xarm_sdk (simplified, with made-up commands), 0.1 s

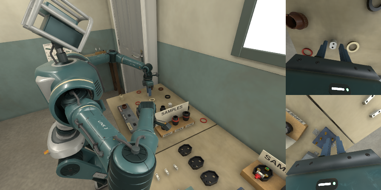R 284 -282 50, 0 0 -100, -54 -84 0, 18. L 511 166 30, 1 0 -100, -17 -99 0, 38. Base. Camera 103 -684 598, 33 79 -53, 90 -43 -8
right.set_servo_cartesian([283.9, -282.4, 49.7, -179.9, 0.0, -32.9])
right.set_gripper_position(137)
left.set_servo_cartesian([511.4, 166.0, 29.8, -179.9, -0.3, -9.6])
left.set_gripper_position(294)
base.move(0.0, 0.0, 0.0)

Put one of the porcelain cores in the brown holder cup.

right.set_servo_cartesian([283.9, -282.5, 49.6, -179.9, 0.0, -32.9])
left.set_gripper_position(109)
base.move(-0.2, 0.0, 0.0)
